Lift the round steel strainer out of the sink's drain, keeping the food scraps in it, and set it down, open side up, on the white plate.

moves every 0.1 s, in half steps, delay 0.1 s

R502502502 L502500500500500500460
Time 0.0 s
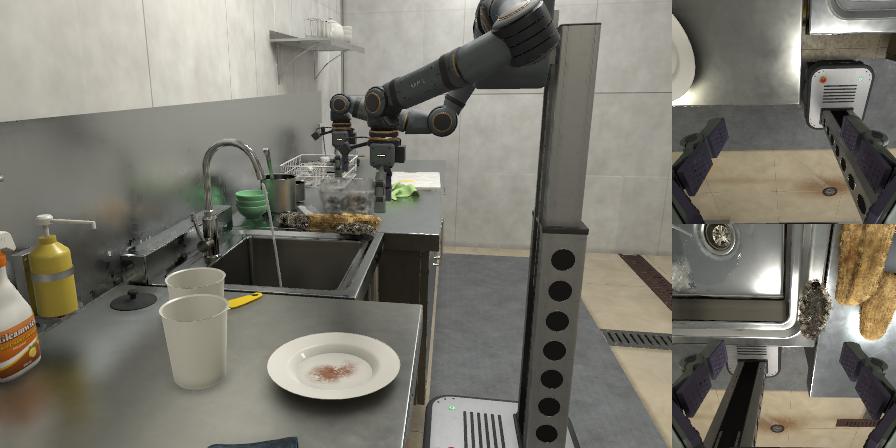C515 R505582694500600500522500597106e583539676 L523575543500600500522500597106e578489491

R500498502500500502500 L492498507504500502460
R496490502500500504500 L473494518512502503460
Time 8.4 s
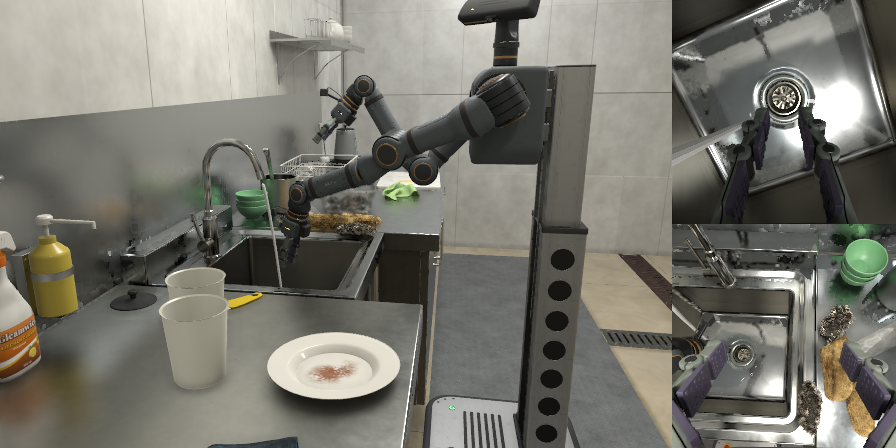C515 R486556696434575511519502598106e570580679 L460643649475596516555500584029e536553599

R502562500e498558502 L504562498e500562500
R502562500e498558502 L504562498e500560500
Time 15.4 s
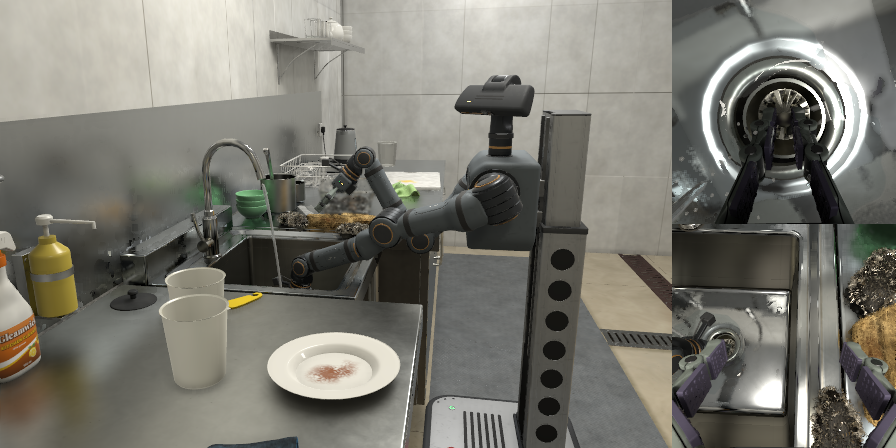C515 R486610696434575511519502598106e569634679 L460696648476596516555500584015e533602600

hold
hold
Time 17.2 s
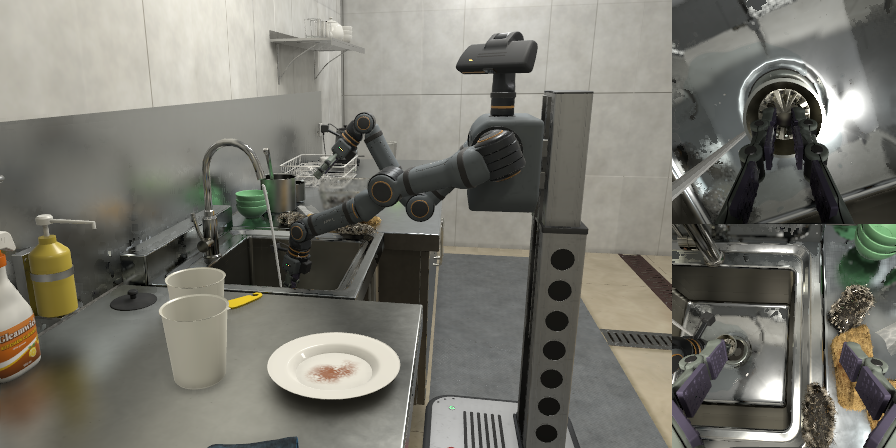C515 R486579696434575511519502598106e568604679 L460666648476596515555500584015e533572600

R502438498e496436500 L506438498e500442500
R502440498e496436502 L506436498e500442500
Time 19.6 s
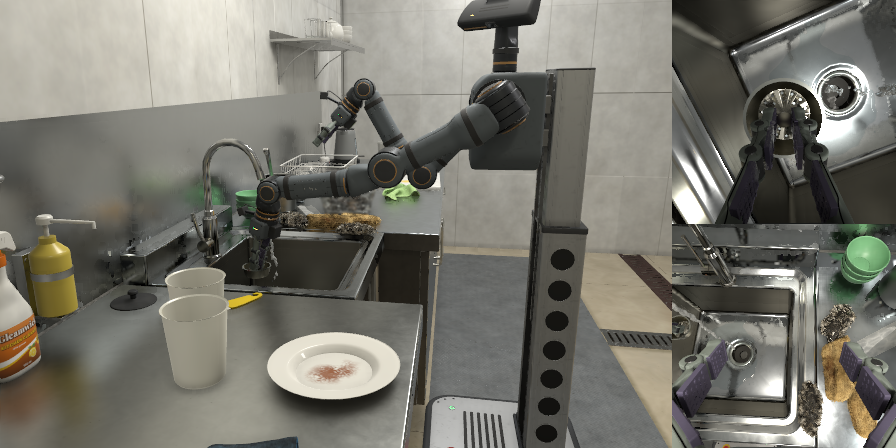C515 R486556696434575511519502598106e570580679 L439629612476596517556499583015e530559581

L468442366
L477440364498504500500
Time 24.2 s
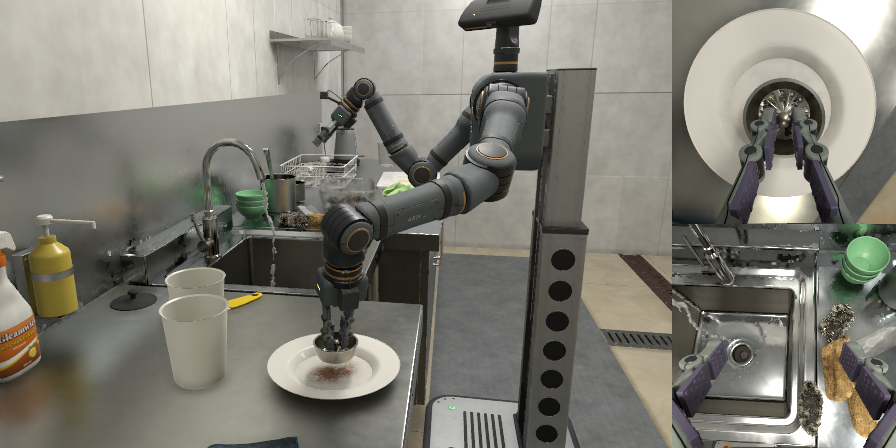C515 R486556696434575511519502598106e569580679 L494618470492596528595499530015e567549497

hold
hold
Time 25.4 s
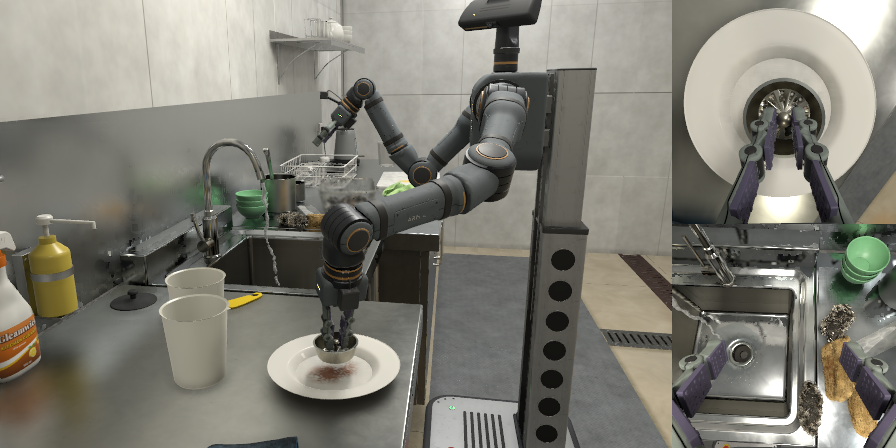C515 R486556696434575511519502598106e569580679 L494618470492596528595499530015e567549497

hold
hold
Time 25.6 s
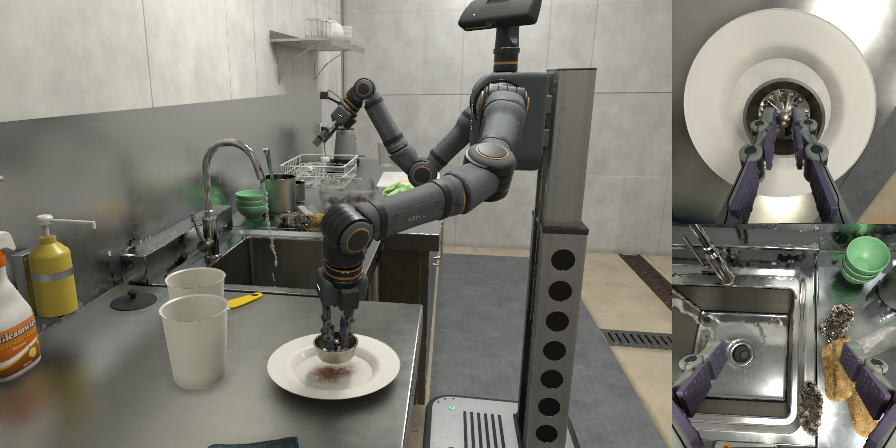C515 R486556696434575511519502598106e569580679 L494618470492596528595499530015e567549497

hold
hold
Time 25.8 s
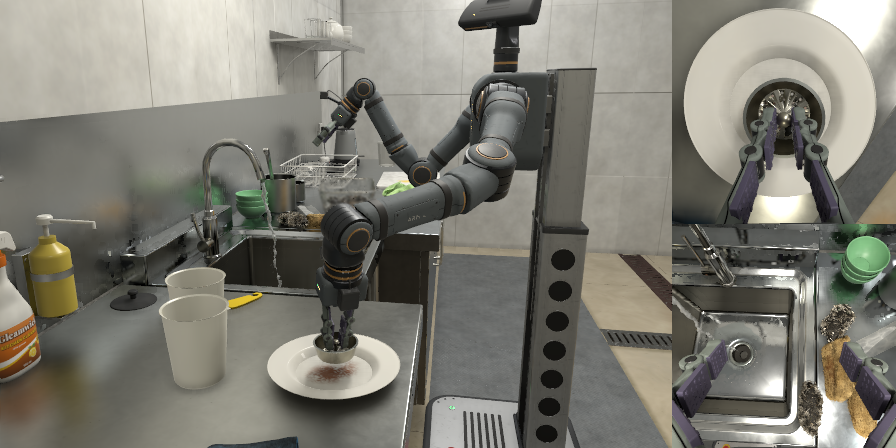C515 R486556696434575511519502598106e569580679 L494618470492596528595499530015e567549497

hold
hold
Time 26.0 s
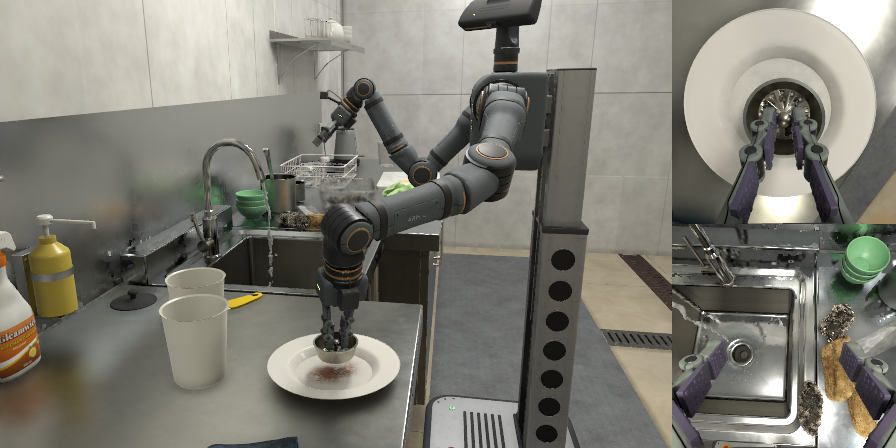C515 R486556696434575511519502598106e569580679 L494618470492596528595499530015e567549497

L504514502
L504530502
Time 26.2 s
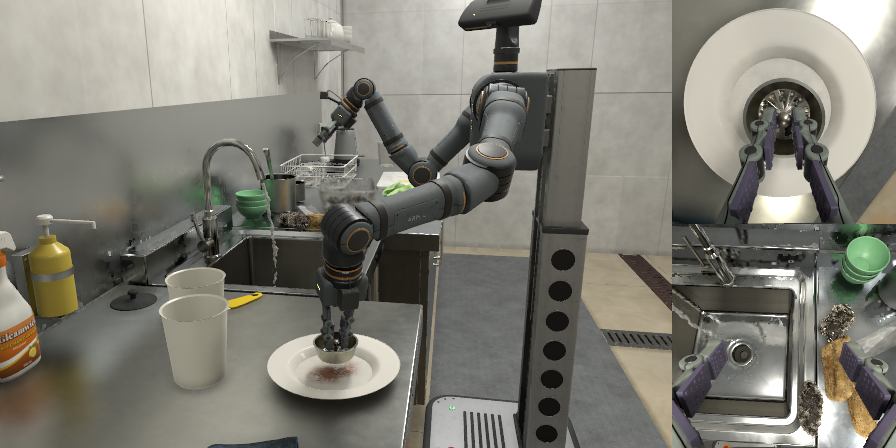C515 R486556696434575511519502598106e569580679 L494618470492596528595499530015e567549497

L502538502
L502538502
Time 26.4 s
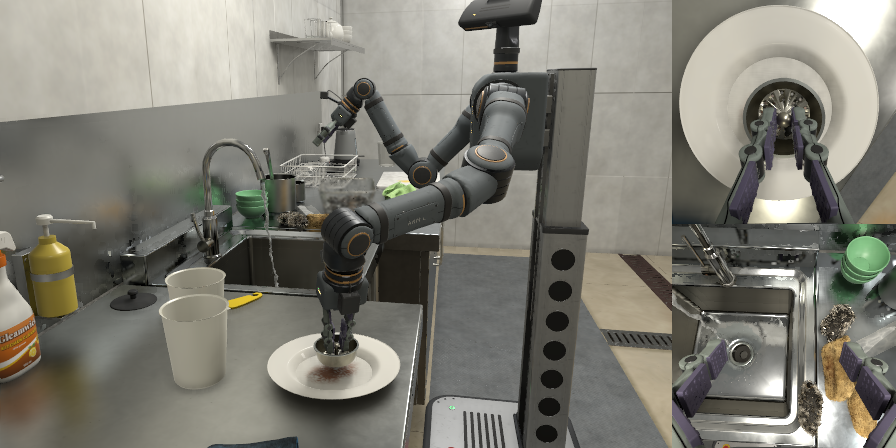C515 R486556696434575511519502598106e569580679 L495621470492595529595499530015e565551499

L502530502
L504524502
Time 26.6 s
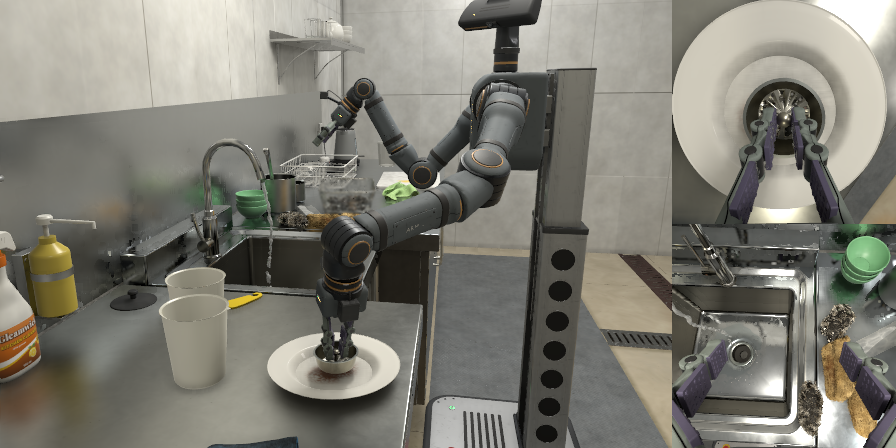C515 R485556696434575511519502598106e569580679 L494624470492595529595499530015e564553500

hold
hold
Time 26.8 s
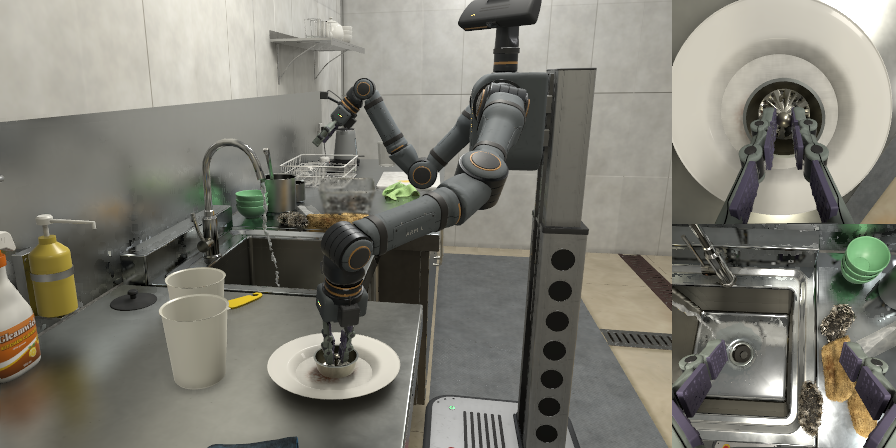C515 R486556696434575511519502598106e569580679 L495625470492595529595499530015e564554500

hold
hold
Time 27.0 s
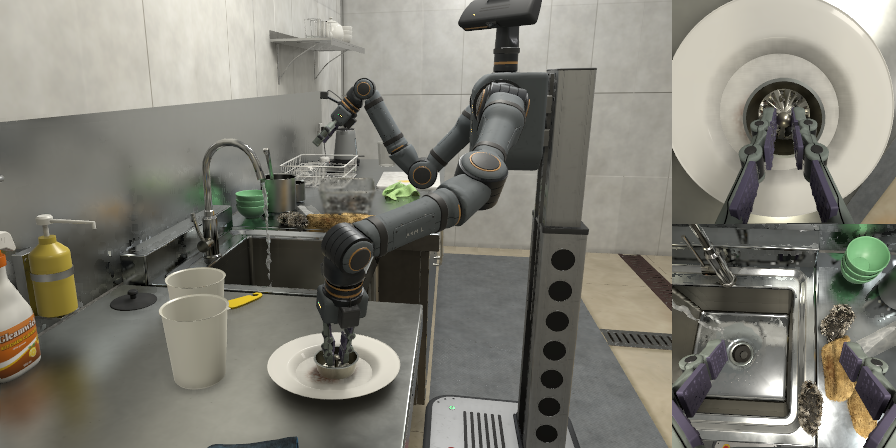C515 R486556696434575511519502598106e569580679 L495625470492596528595499530015e564554501

hold
hold
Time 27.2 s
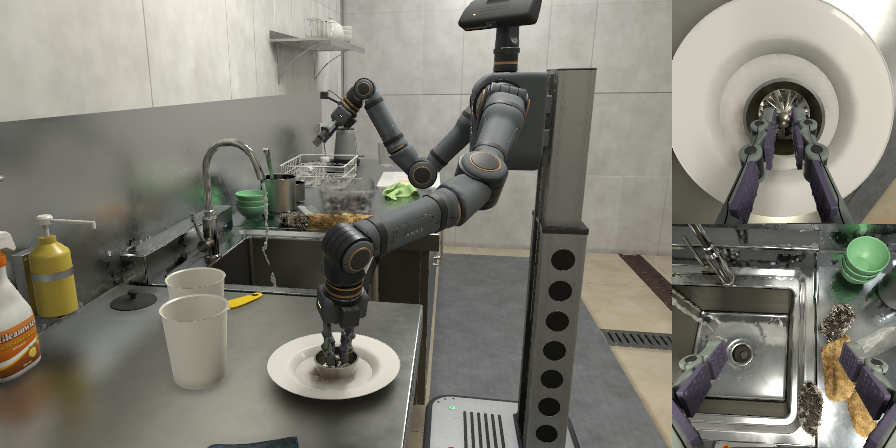C515 R486556696434575511519502598106e569580679 L495625470492596528595499530015e564554501

hold
hold
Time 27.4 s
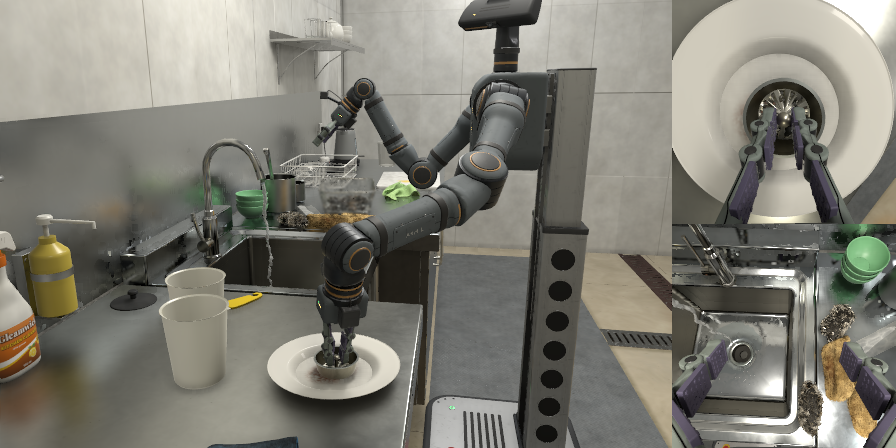C515 R486556696434575511519502598106e569580679 L495625470492596528595499530015e564554501

hold
hold
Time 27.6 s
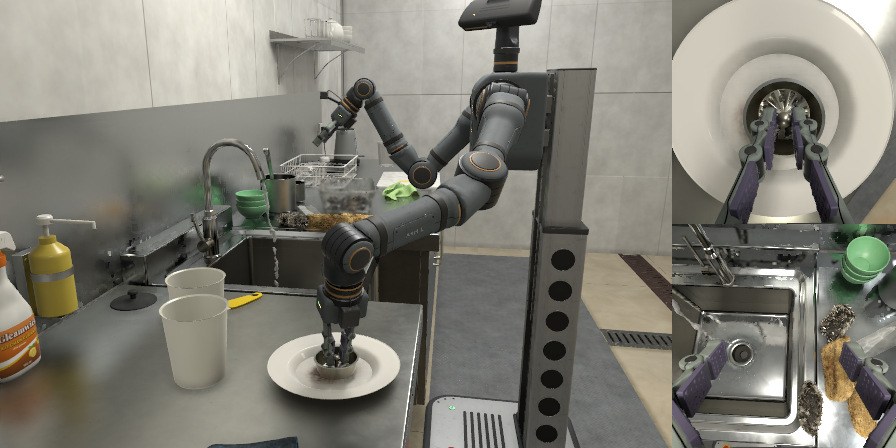C515 R486556696434575511519502598106e569580679 L495625470492596528595499530015e564554501

hold
hold
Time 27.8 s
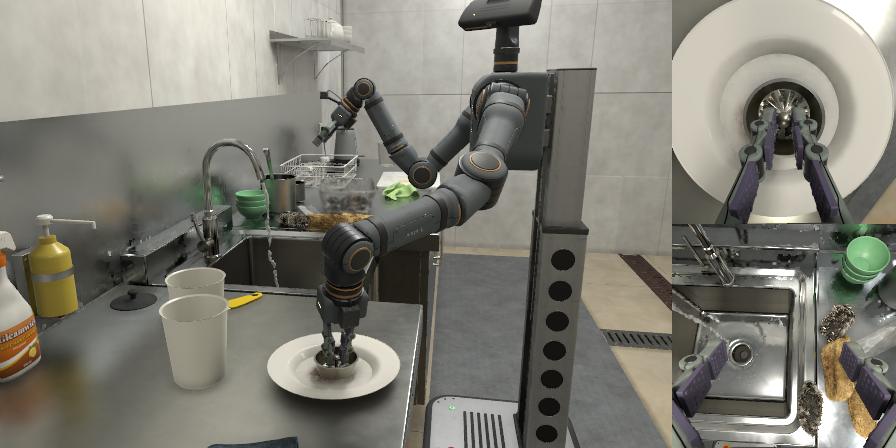C515 R486556696434575511519502598106e569580679 L495625470492596528595499530015e564554501

hold
hold
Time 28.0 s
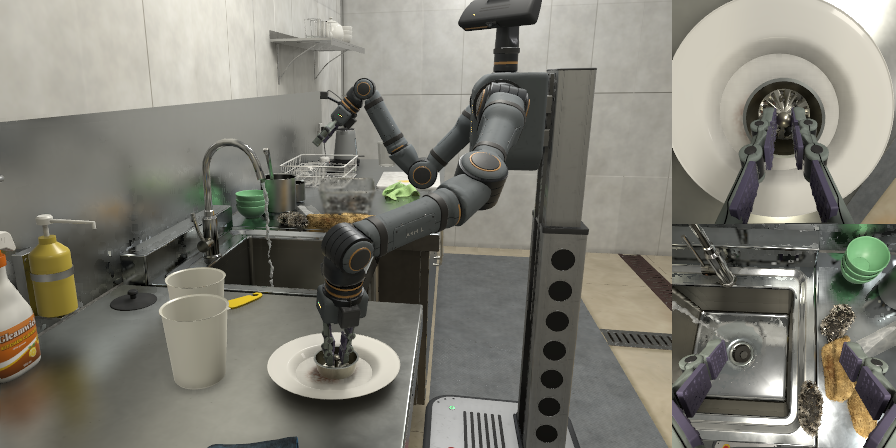C515 R486556696434575511519502598106e569580679 L495625470492596528595499530015e564554501

hold
hold
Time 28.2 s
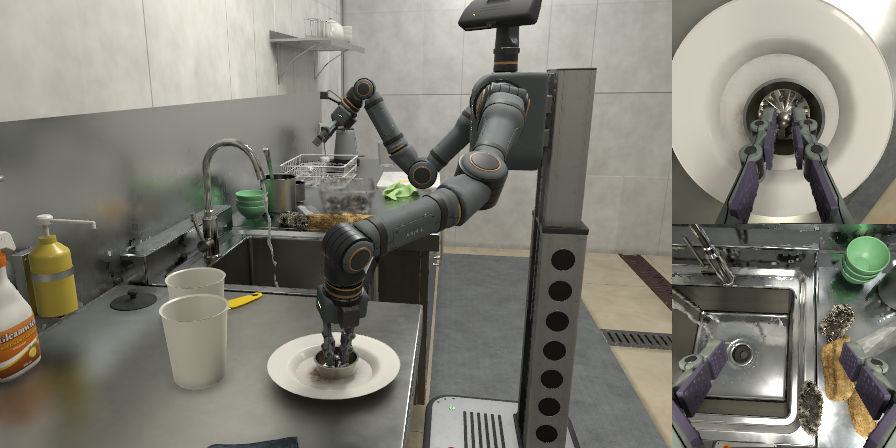C515 R486556696434575511519502598106e569580679 L495625470492596528595499530015e564554500

hold
hold
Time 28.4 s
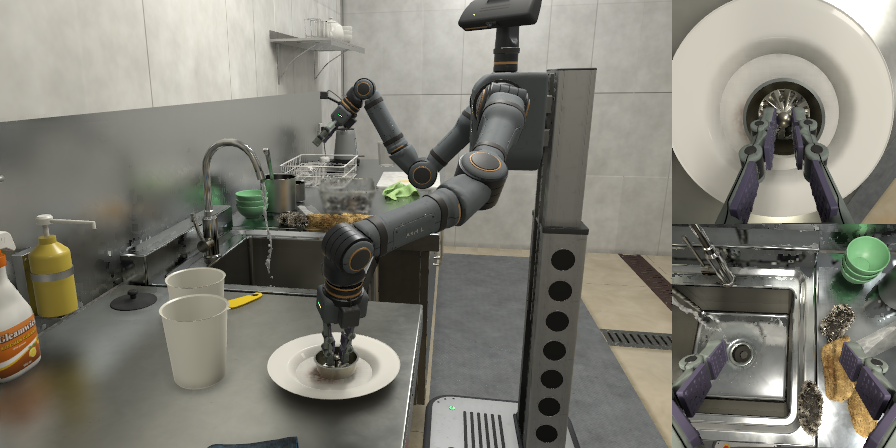C515 R486556696434575511519502598106e569580679 L495625470492596528595499530015e564554500

hold
hold
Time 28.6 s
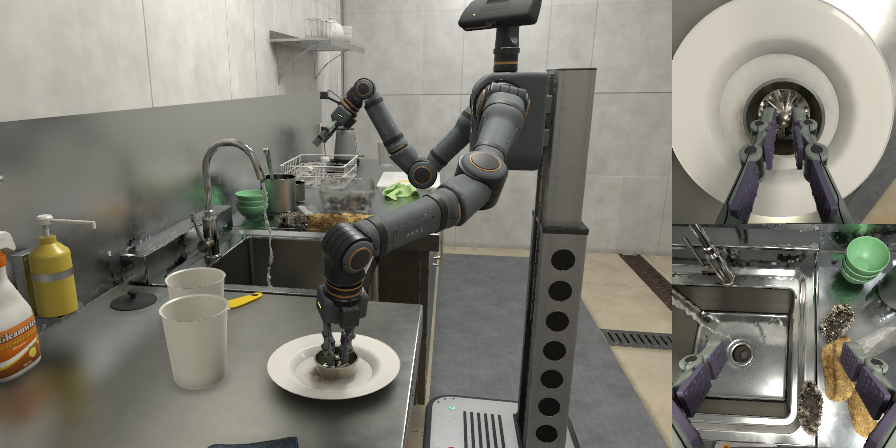C515 R486556696434575511519502598106e569580679 L495625470492596528595499530015e564554500

hold
hold
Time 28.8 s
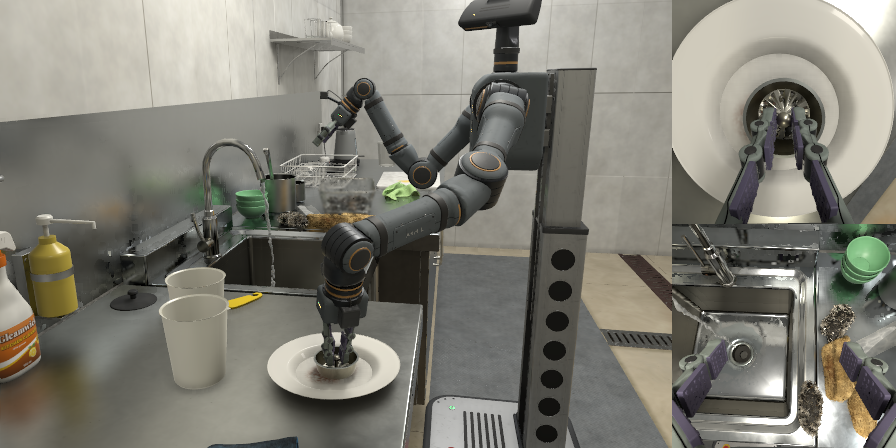C515 R486556696434575511519502598106e569580679 L495625470492596528595499530015e564554500

hold
hold
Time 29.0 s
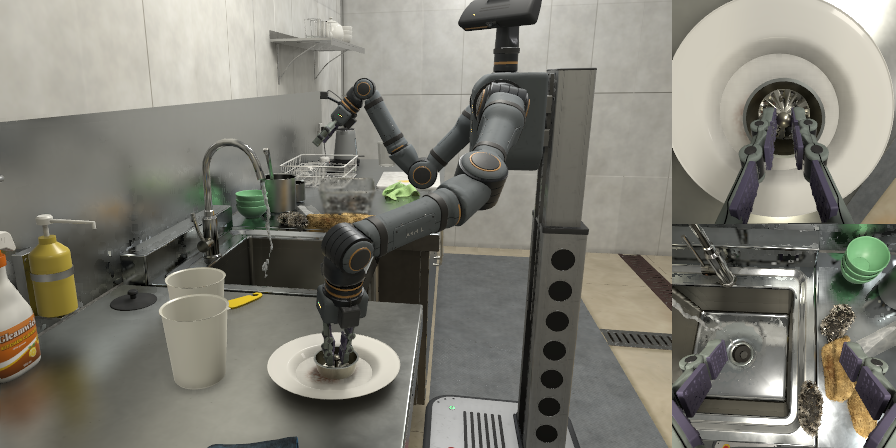C515 R486556696434575511519502598106e569580679 L495625470492596528595499530015e564554500

hold
hold
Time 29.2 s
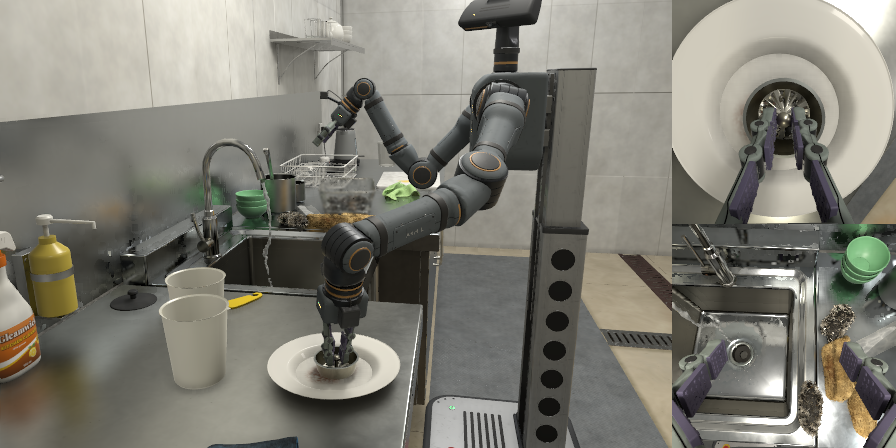C515 R486556696434575511519502598106e569580679 L495625470492596528595499530015e564554500

hold
hold
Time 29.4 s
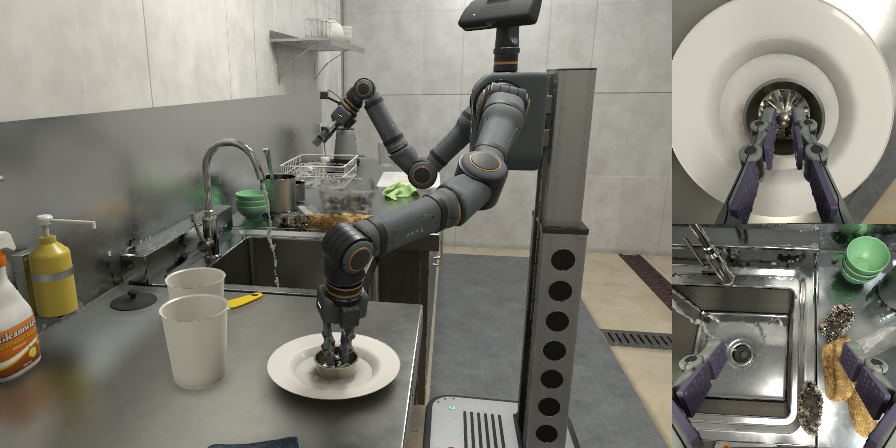C515 R486556696434575511519502598106e569580679 L495625470492596528595499530015e564554500

hold
L502502502500500500516
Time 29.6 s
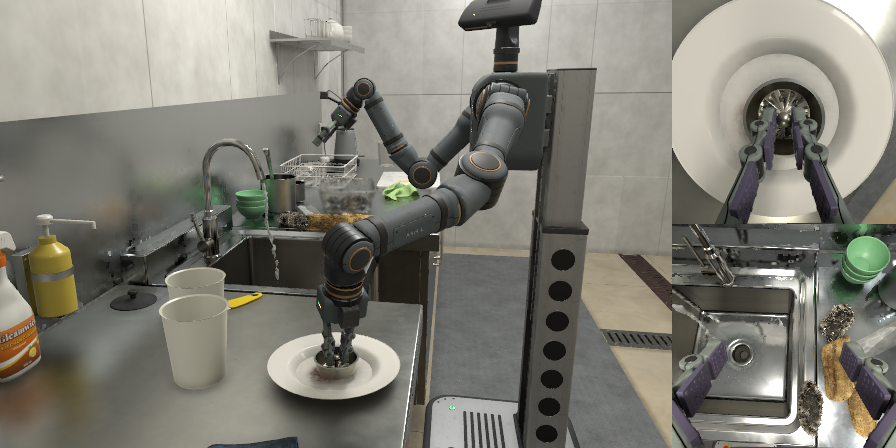C515 R486556696434575511519502598106e569580679 L494625470492596528595499530015e564554500

hold
hold
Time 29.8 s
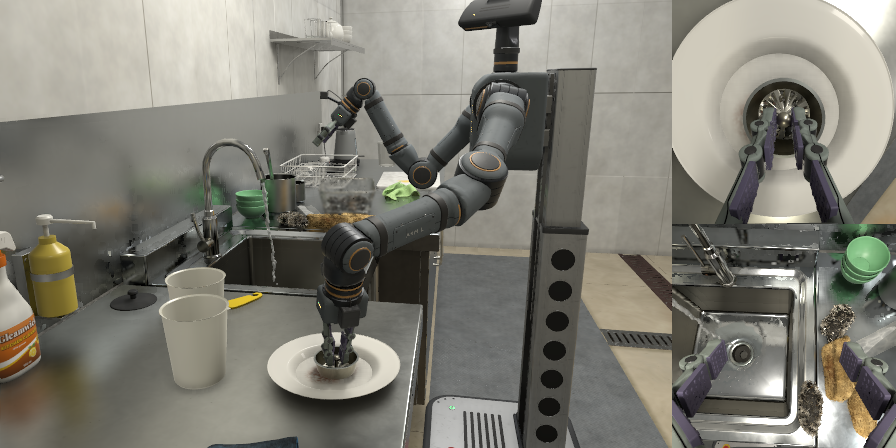C515 R486556696434575511519502598106e569580679 L495626470492596528595499530017e564554501

hold
hold
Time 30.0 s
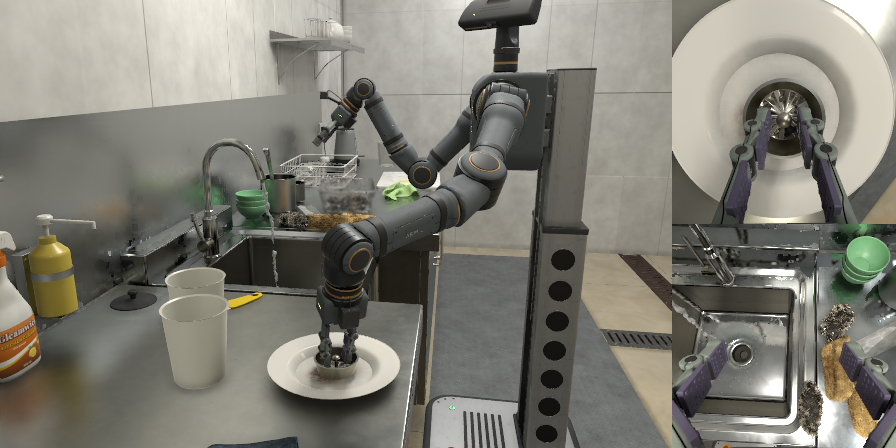C515 R486556696434575511519502598106e569580679 L494626470492596529595499530031e564554501

hold
hold
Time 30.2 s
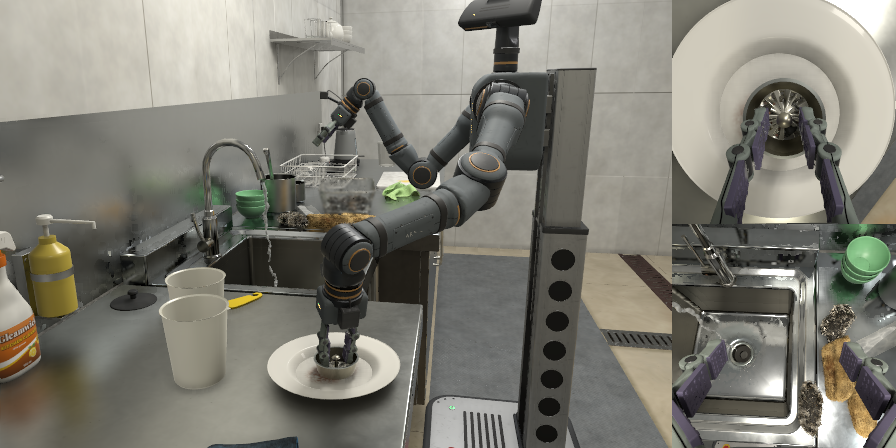C515 R486556696434575511519502598106e569580679 L494626470492596529595499530031e564554501

hold
L502492500
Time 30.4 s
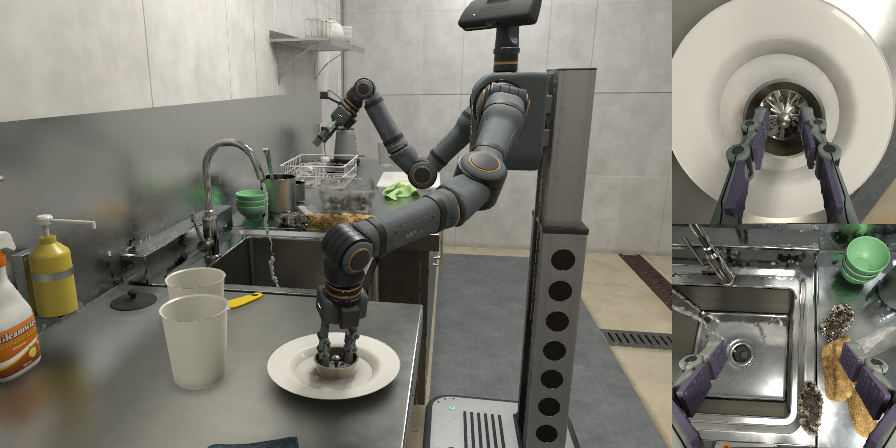C515 R486556696434575511519502598106e569580679 L494626470492596529595499530031e564554501

L502474500
L502450500
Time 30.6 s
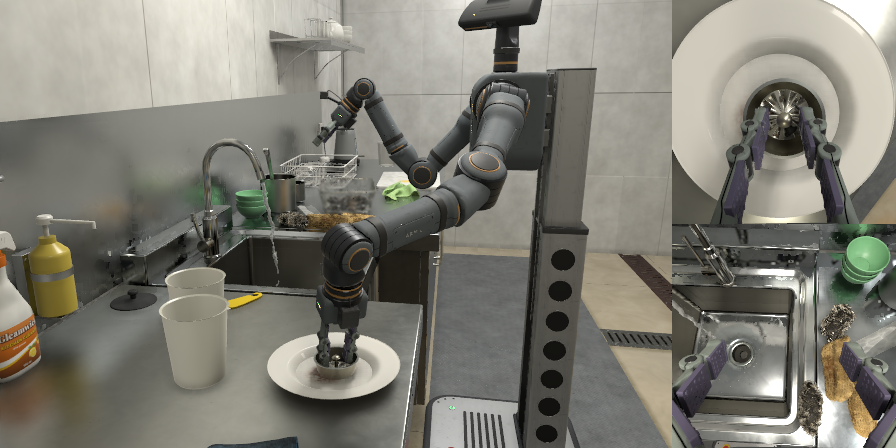C515 R486556696434575511519502598106e569580679 L494625470492596529595499530031e564553500

L500424502
L492406505
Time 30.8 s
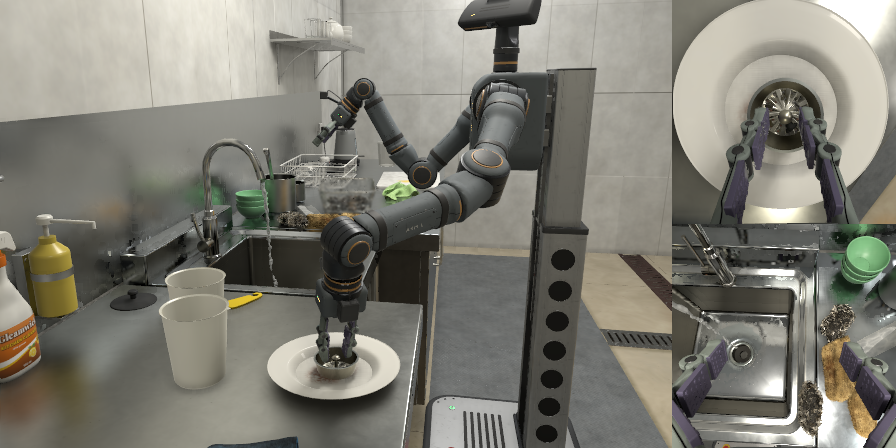C515 R486556696434575511519502598106e569580679 L494620470492596528595499530031e566551498

L479396509
L471400510
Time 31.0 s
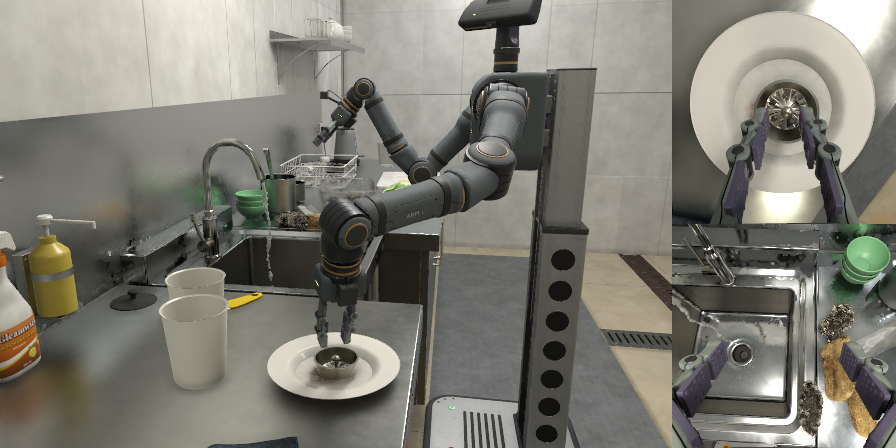C515 R486556696434575511519502598106e569580679 L493612470492596528595499530031e566547496

L471414510
L477438509
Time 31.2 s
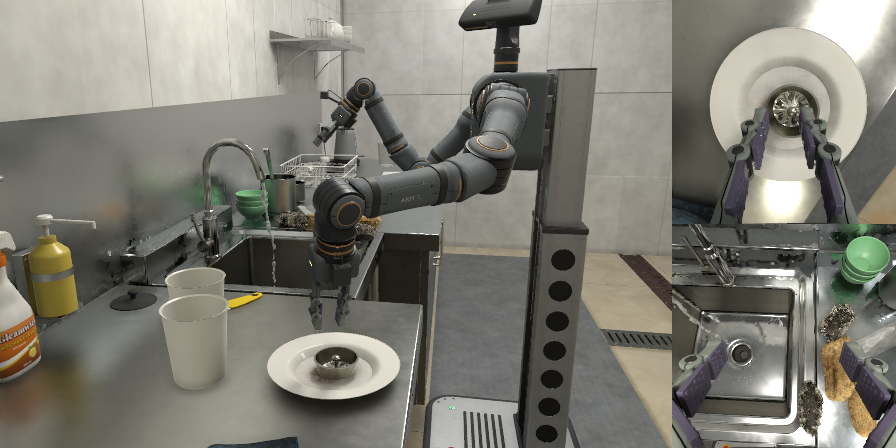C515 R486556696434575511519502598106e569580679 L490604471492596528595499530031e565545497

L488464507
hold
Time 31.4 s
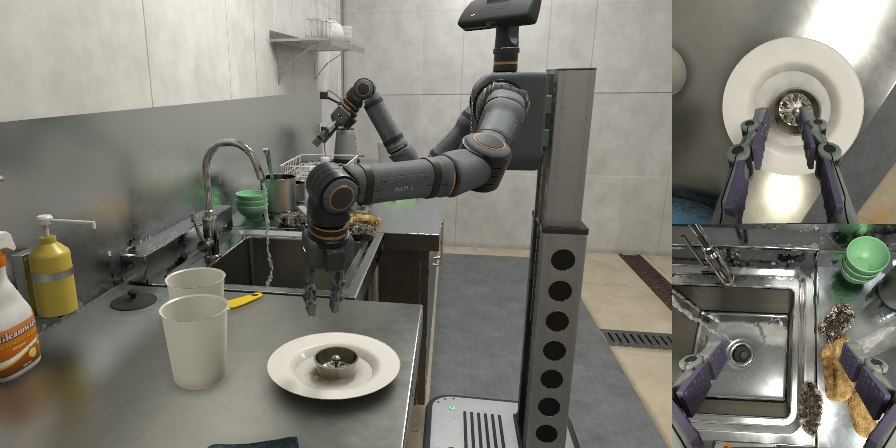C515 R485556696434575511519502598106e569580679 L488600472492596528595499530031e563544497

hold
L504500502
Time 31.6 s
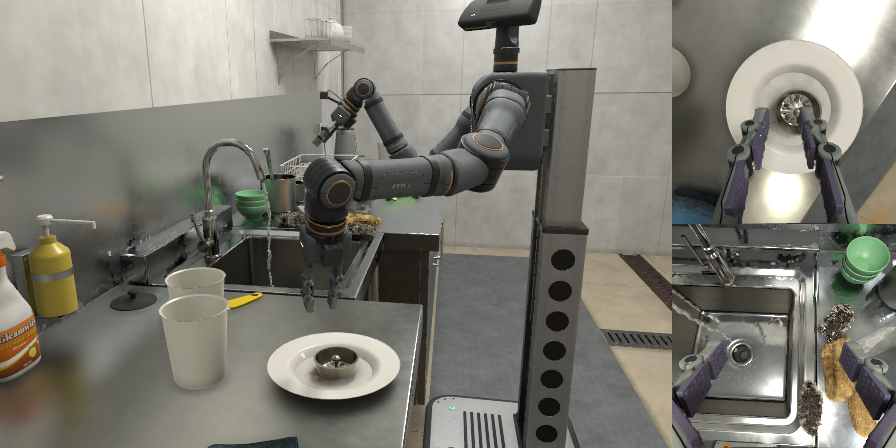C515 R486556696434575511519502598106e569580679 L488599472492596528595499530031e562545497

hold
hold
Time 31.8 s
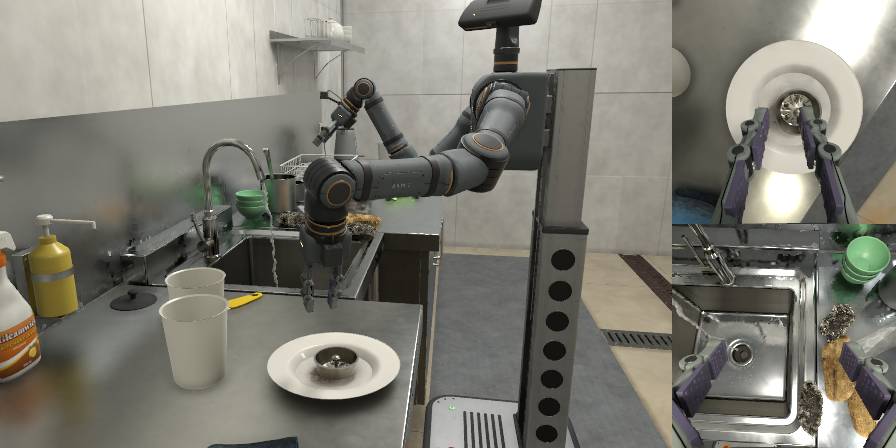C515 R486556696434575511519502598106e569580679 L488599472492596528595499530031e562545497

hold
hold
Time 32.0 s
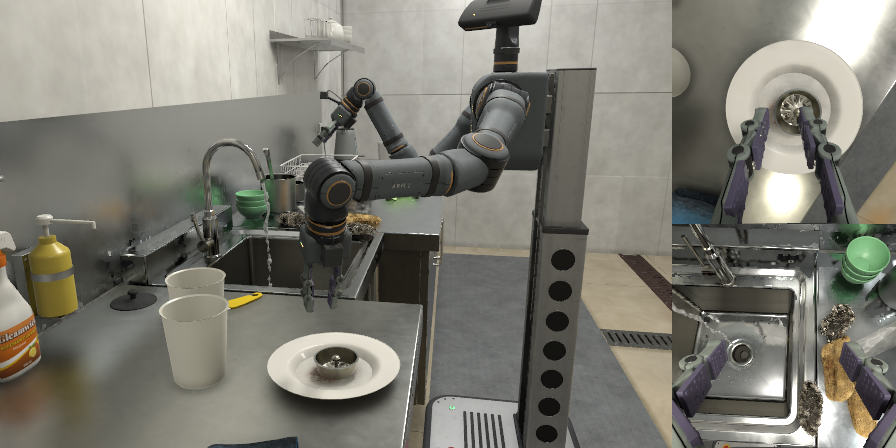C515 R486556696434575511519502598106e569580679 L488599472492596529595499530031e563545497

hold
hold
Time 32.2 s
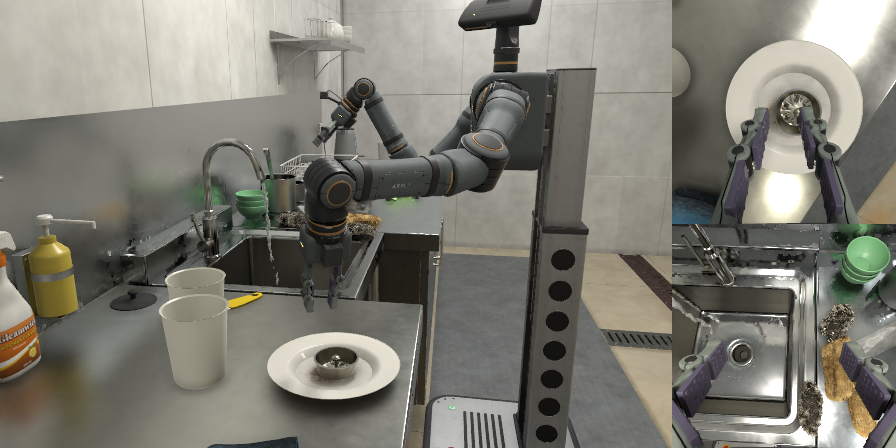C515 R486556696434575511519502598106e569580679 L488599472492596529595499530031e563545497

hold
hold
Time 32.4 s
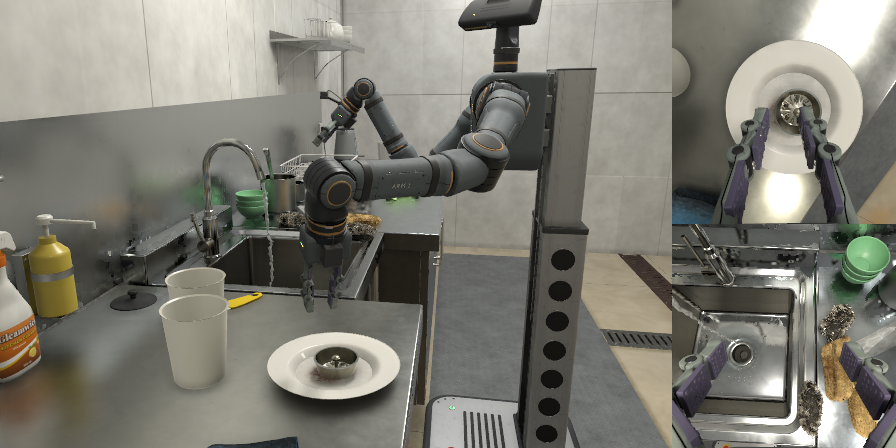C515 R486556696434575511519502598106e569580679 L488599472492596529595499530031e563545497

hold
hold
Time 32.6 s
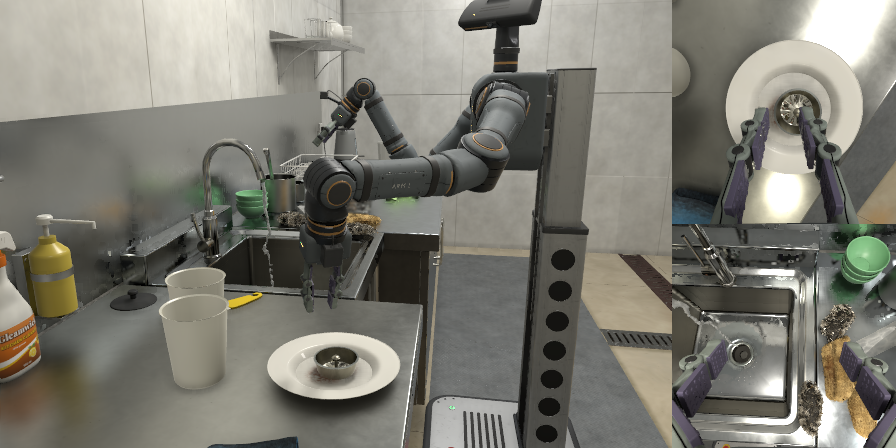C515 R486556696434575511519502598106e569580679 L488599472492596528595499530031e563545497

hold
hold
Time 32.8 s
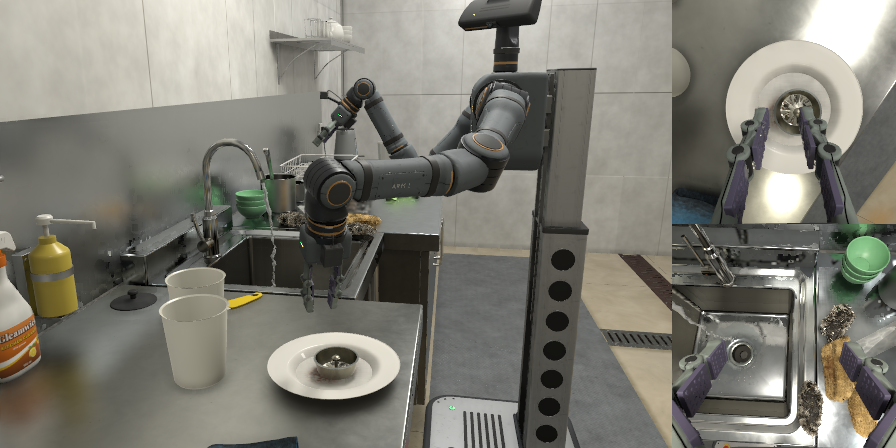C515 R486556696434575511519502598106e569580679 L488599472492596528595499530031e563545497

hold
hold
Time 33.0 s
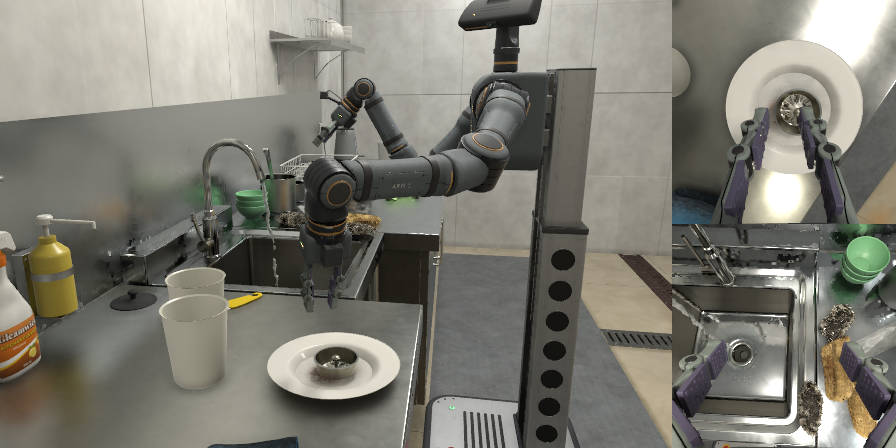C515 R486556696434575511519502598106e569580679 L488599472492596529595499530031e563545497

hold
hold
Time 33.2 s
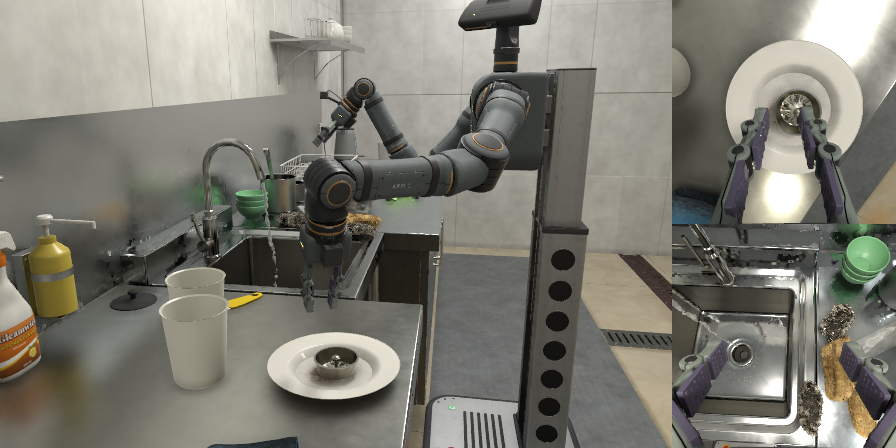C515 R486556696434575511519502598106e569580679 L488599472492596529595499530031e563545497

hold
hold
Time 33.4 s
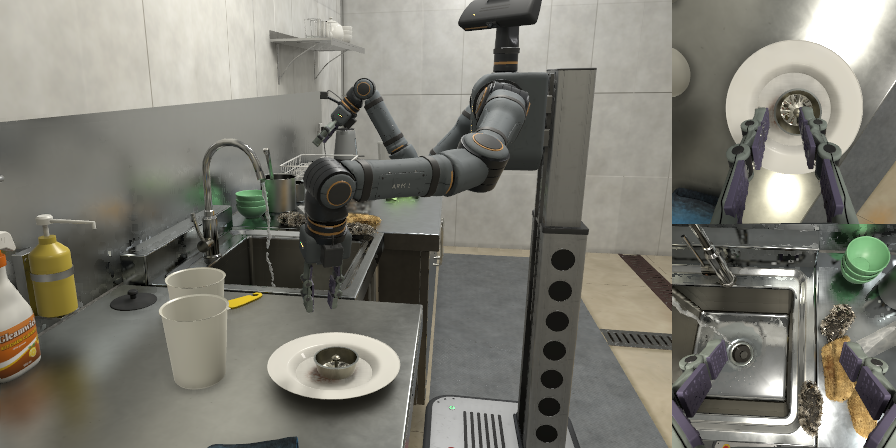C515 R486556696434575511519502598106e569580679 L488599472492596529595499530031e563545497

hold
hold
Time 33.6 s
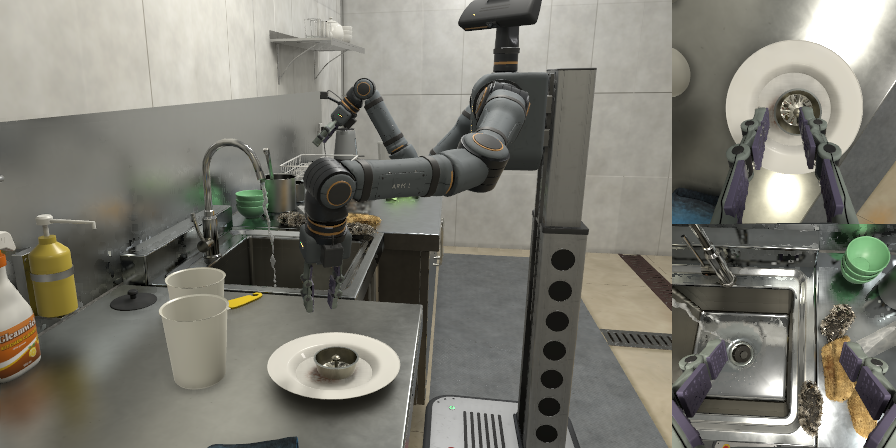C515 R486556696434575511519502598106e569580679 L488599472492596529595499530031e563545497

hold
hold
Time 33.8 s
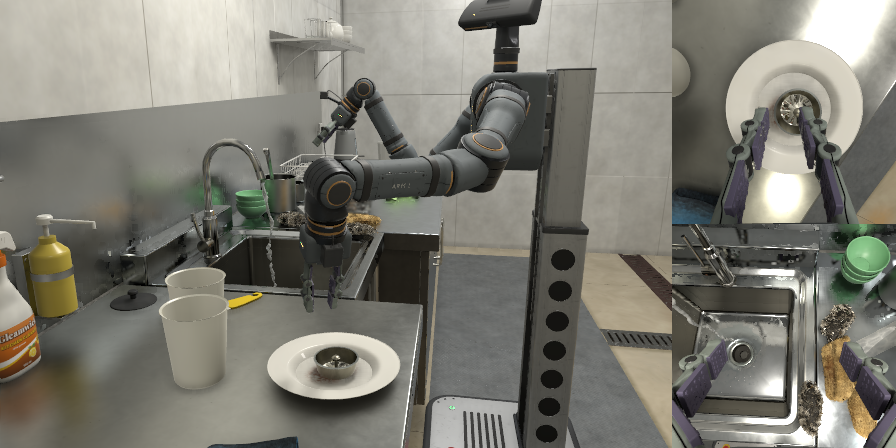C515 R486556696434575511519502598106e569580679 L488599472492596529595499530031e563545497

hold
hold
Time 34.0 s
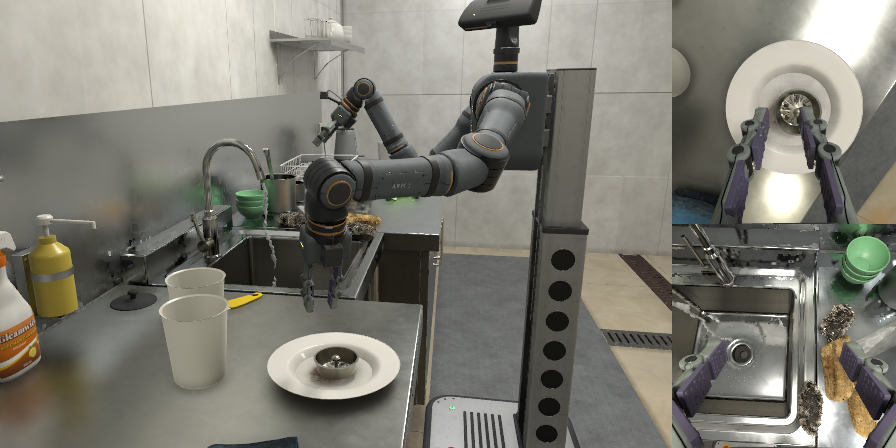C515 R486556696434575511519502598106e569580679 L488599472492596529595499530031e563545497

hold
hold
